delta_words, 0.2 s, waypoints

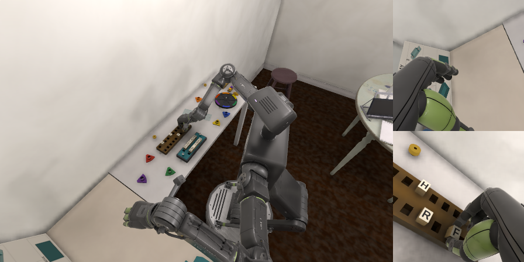R -88 1043 888, -3 100 2, -82 -4 57, 6, tips 15 30 124, 16 60 126, 7 43 73, -10 40 65, -21 39 59. L -157 708 215, 0 100 0, 94 0 -33, 96, tips 15 12 123, 21 -106 124, 4 -106 125, -13 -107 122, -28 -104 102. Base. Camera 1087, 0 77 64, 100 0 0

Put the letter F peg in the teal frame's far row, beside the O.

R right 1 up 28 near 2 close 6t502517494i503485494m500500495r500500496l501500496 L right 1 tipaway 0 B500501500
